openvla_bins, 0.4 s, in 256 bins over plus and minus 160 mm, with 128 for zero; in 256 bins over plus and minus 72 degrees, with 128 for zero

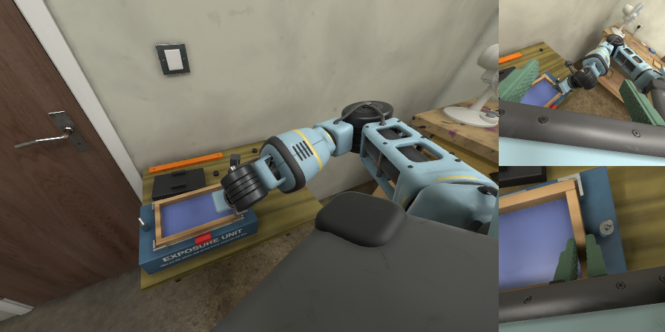R -52 105 543, -20 31 93, 92 -25 28, 13. L -236 -43 118, 64 -26 72, 77 24 -59, 110. Base. Head -40 42. Camera 532, 0 -75 -67

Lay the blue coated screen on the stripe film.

128 128 128 128 128 127 64 128 128 128 128 128 128 255 128 128 128 128 128
